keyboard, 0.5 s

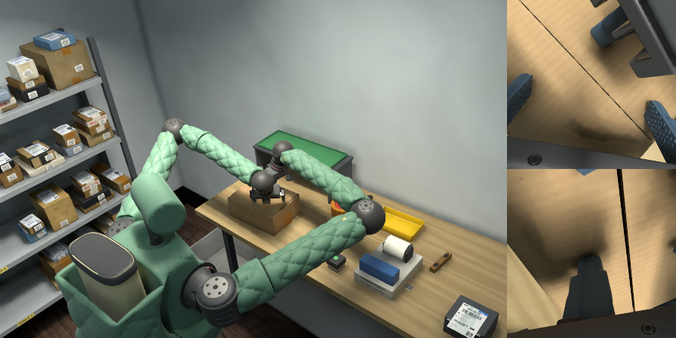R -71 1183 1654, -34 94 8, -66 -17 -73, 0. L -79 1182 1583, 5 81 58, 100 1 -9, 110. Base. Camera 1305, -7 54 84, 99 12 0

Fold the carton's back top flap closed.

R> d11 r18 w6 L> a1 f3
